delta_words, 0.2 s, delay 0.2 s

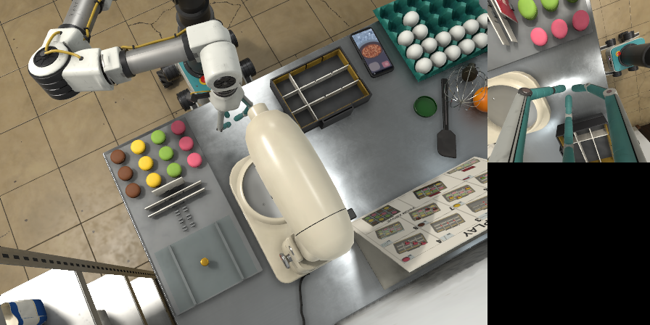R -72 1087 444, 0 100 1, 37 -1 93, 15, tips 0 -14 200, 12 7 199, -13 7 200. Base. Camera 1189, -3 96 28, 100 3 0

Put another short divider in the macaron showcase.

R left 57 near 72 ccw 20 open 1t500500500i500500500m500500500 B500500500
